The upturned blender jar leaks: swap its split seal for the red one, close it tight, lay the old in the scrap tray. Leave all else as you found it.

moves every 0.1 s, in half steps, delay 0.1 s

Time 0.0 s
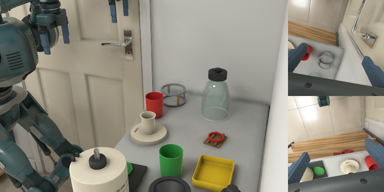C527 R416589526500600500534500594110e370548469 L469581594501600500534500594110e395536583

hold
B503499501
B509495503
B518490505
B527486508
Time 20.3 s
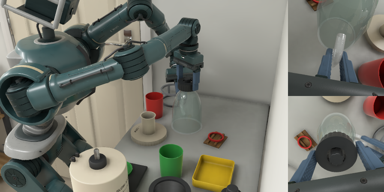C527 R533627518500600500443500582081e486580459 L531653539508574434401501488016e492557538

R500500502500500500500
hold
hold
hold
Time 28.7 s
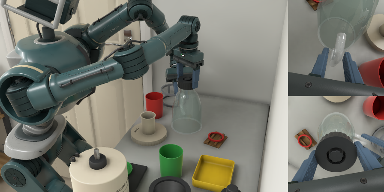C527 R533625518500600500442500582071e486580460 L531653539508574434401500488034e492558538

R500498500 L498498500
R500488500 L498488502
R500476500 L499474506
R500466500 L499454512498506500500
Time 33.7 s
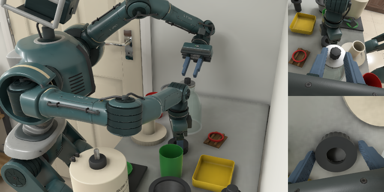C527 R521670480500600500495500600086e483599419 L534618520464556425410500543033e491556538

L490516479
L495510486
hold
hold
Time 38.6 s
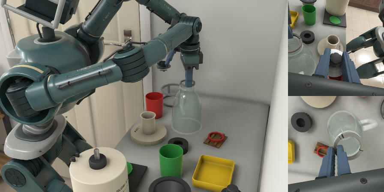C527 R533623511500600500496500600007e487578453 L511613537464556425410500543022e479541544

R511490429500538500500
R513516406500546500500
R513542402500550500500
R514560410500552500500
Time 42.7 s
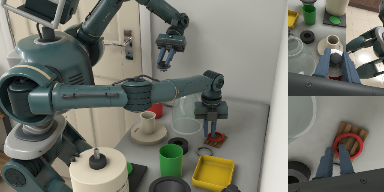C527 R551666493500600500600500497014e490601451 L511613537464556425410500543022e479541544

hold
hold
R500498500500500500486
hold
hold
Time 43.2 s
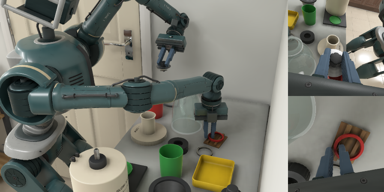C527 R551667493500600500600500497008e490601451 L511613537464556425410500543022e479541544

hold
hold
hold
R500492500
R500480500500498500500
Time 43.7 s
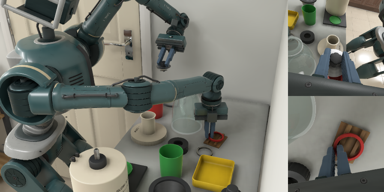C527 R551667493500600500600500497007e490601451 L511613537464556425410500543022e479541544

R500462500500486500500
R500446500500470502500
R498424500500454502500
R496408504500440500500
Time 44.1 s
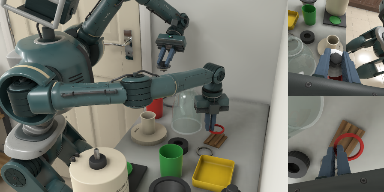C527 R551657493500600500599500513007e490597450 L511613537464556425410500543022e479541544

R493398507500434500500
R489398511500434500500
R484400518500434500500
R474404526500432502500
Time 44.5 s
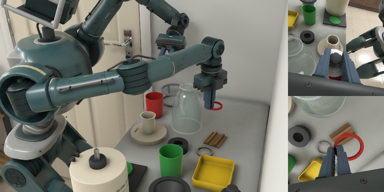C527 R549635495500600500581500559007e489587450 L511613537464556425410500543022e479541544

R463414538500432502500
R452430549500432500500
R445462555500436500500e493470509
R447490555500446500500
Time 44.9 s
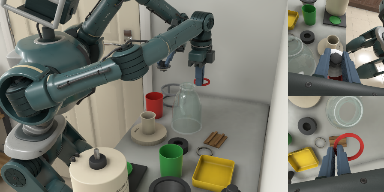C527 R540617504500600500540500592007e486577453 L511613537464556425410500543022e479541544

R460506542500462502500
R476510524500476502500
R489508511
hold
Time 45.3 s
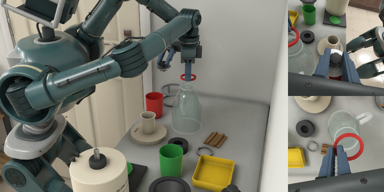C527 R532618512499600500515500599007e486575454 L511613537464556425410500543022e479541544

hold
R502502500500500500500
hold
R500502500
R500510500
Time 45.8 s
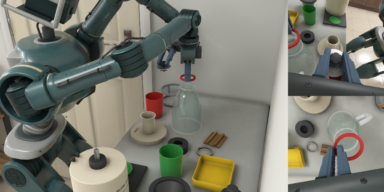C527 R532619512499600500515500599007e486576454 L511613537464556425410500543022e479541544

R500520500
R500524498
R500524498500500498500
R500518500
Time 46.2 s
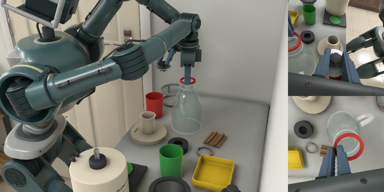C527 R532622512499600500515500599007e486577454 L511613537464556425410500543022e479541544

R500514500500500500510
R500508500500500500508
hold
hold
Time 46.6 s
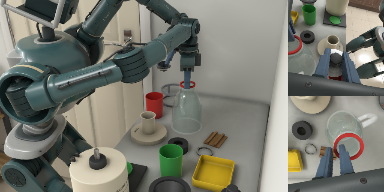C527 R532625512500600500515500599016e487579453 L511613537464556425410500543022e479541544

hold
hold
R500488500 L509502491
R497474494500500500540 L522502478e508514483
R489474465500500500540 L533504465e514524473
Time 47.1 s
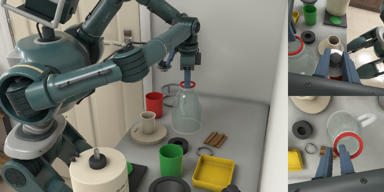C527 R532624512500600500515500599015e487578453 L512613536464556425410500543022e479541544

R480486434500500500540 L540504458e517526470
R474512418500500500540 L537504462e514522477
R470542414500500502540 L526502474e511516485
R473566422500500502540 L513500489
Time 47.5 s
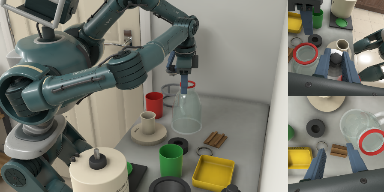C527 R527624497501600500515500599046e485576438 L520614527464556425410500544022e483546538

R478580434500500500540 L504500498
R481590450
R486596461500500502500
R490596475 L500500500
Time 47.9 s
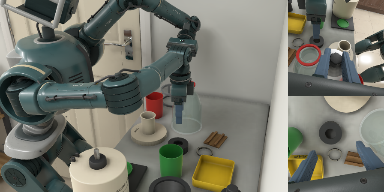C527 R523642484500600500515500599082e483585421 L521614527464556425410500543022e483547537

R495588486e499534488
R497564494e502526498
R500538498e502520500
R500516500e500510498
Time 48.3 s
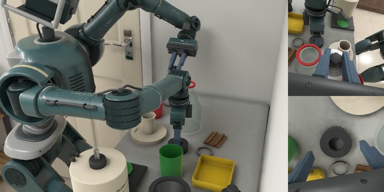C527 R521659481500600500515500599091e482593418 L521614527464556425410500543022e483547537

hold
R500500500
hold
R500502500500500500494 L502500498
R500510500 L507500493
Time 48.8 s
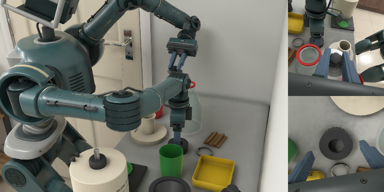C527 R522660481500600500515500599091e482594418 L521614527464556425410500543022e483547537

R498520500 L515500485
R498532500 L524502476e509518487
R500538500 L531504469e512524483
R502532500 L535504465e515524487
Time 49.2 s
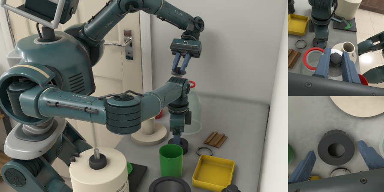C527 R521666481500600500515500599085e483597418 L525614522464556425410500543022e484549536

R500520502 L533504465e515522489
R498510502 L526512475e513520493
L515520487e512518495
L505522493
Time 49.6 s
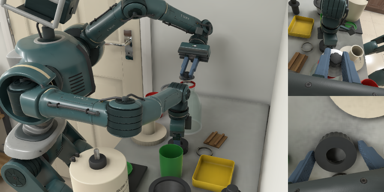C527 R521670481500600500515500599085e483599419 L532617516464556425410500544022e488554533

L502520498
L500518500
L500516502
L500510502
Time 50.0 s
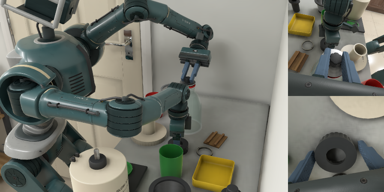C527 R521670481500600500515500599085e483599418 L532621516464556425410500543022e489557533

hold
hold
R500500500500500500460 L500502500500500500516
R500500500500500500460
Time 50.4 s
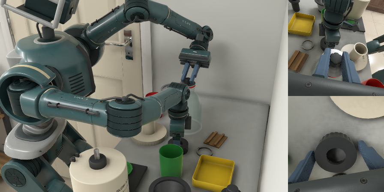C527 R521670481500600500515500599083e483599418 L532622516464556425410500543022e490558533

R500500500500500500460
R500500500500500500460
R500500500500500500490
R500500500500500500490
R500500500500500500490
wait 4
R500488500 L505492508
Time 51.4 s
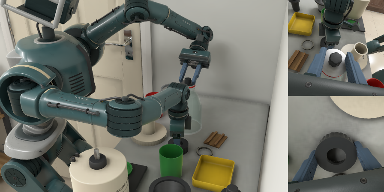C527 R521670481500600500515500599071e483599418 L532622516464556425410500543038e490558533

R500472500500498500500 L508486517502500500500
R502446500500492500500 L513482529504492500500
R502424504500484500500 L515484537508484499500
R505410508500480500500 L510494545512476497500
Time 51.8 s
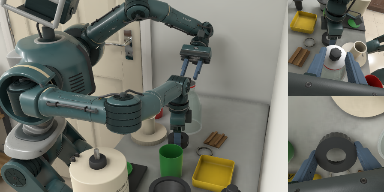C527 R522661481500600500511500599071e483596418 L534619520467558425408499539038e490557535

R505402514500476500500 L503508550512470497500
R508400521500474500500 L497520551514468497500
R511402529500476500500e503448532 L492526547514470499500
R513406537498476500500 L490530543514470499500
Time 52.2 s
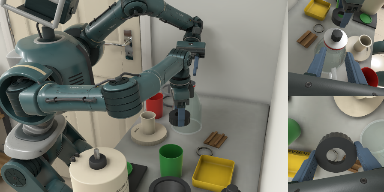C527 R523640485500600500492500600071e483587420 L535621531486565426402499518038e487553535

R518412546498474500500 L492534543514470497500
R523420558500476500500 L492538541516470497500
R526428568500476500500 L489544537514470499500
R527438576500474500500 L487550537508482499500
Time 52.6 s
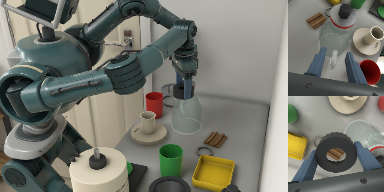C527 R527620496500600500473500596071e484577433 L533629540504573432400500494038e485552532

R530450582500476498500 L487556533504494500500
R534464581500478498500 L492548523
R529476572500480498500 L497530510
R521488552500486498500 L498514502
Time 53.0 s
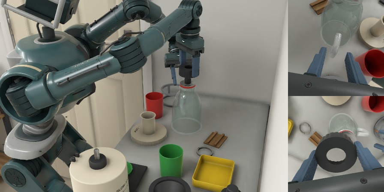C527 R534610514500600500456500590071e485573457 L531640547508575434401500488038e488555534

R513496531500492500500 L500504500
R507498511
L500500500
R502500500
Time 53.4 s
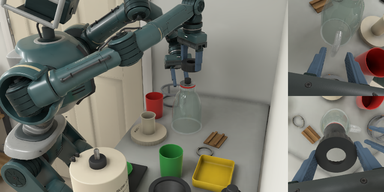C527 R536609520500600500451500587071e482574471 L531641547508575434401500488038e489556534

hold
hold
R496510496 L500508498500500500492
R491520495 L501518494
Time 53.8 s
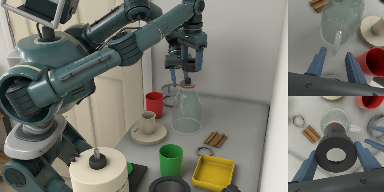C527 R536609520500600500451500587071e482574472 L530641547508575434401500488038e490556534

R487532493 L502532484498500500500
R485544491 L504542474
R489546493502500500500 L504538474
R494540497 L504528476
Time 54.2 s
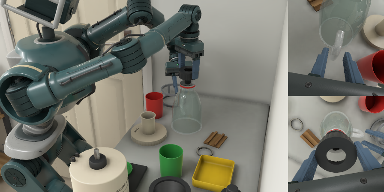C527 R533617518500600500451500587071e485576463 L531649543508574433401500489030e492560533

R496530500 L502518482
R500522500 L501514490
R500518500 L500508496
R500516500
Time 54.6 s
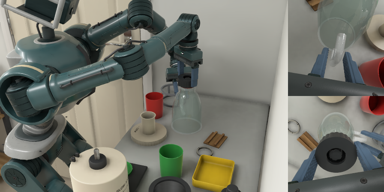C527 R533624518500600500451500587071e487580460 L532652539508574433401500489030e492563531

R500514500
R500512500 L500498500
R500508500
hold
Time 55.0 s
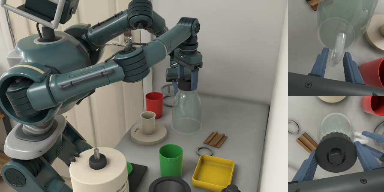C527 R533626518500600500451500587071e487581459 L531652539508574433401500488030e492563531

L500500500500500500470
hold
hold
hold
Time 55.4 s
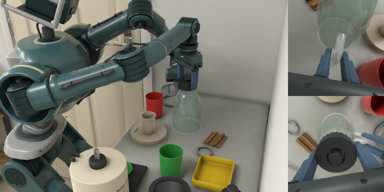C527 R533626518500600500451500587071e487581459 L531652539508574433401500488016e492563531

hold
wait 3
R500504500500512500500
R500504500500530500500
R500506500500564500500
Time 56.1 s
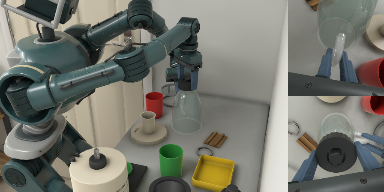C527 R533626518500600500454500589071e487581459 L531652539508574433401500489016e492563531

R500506500500594500500
R500506500500606500500
R500506500500610500500
R500506500500610500500e496488500
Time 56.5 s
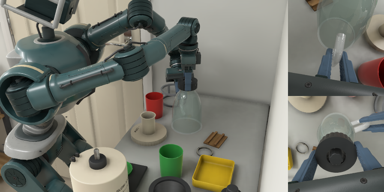C527 R533627518500600500515500599071e487580459 L531652539508574433401500489016e492563531

R500506498500608500500
R500506498500610498500
R500506498500610498500
R500506498500610500500
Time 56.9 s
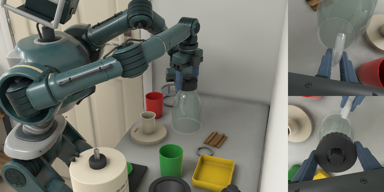C527 R533627518500600500583500556071e486578460 L531652539508574433401501489016e492563531

R500506498500608500500
R500506498500610498500
R498506498500610498500
R498506498500610500500
